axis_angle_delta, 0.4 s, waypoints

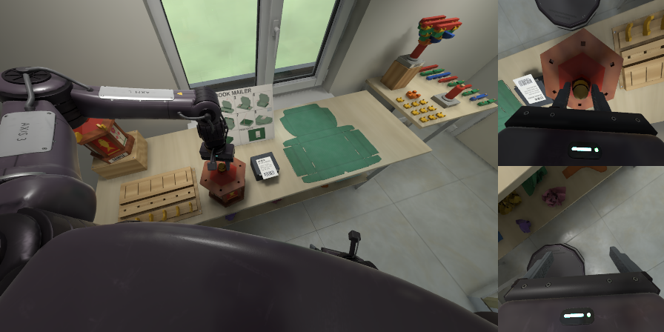R 230 -260 88, 34 0 -94, 0 -100 0, 110. L 427 194 212, 0 0 -100, -12 99 0, 40. Base. Camera 120 16 772, 51 11 -85, 22 -98 0

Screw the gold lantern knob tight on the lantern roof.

right position: 0.0 0.0 0.0
left position: 0.0 0.0 0.0; rotation: -0.03 0.13 -0.99 0.5; gripper: 0.2
base: 0.0 0.0 0.0
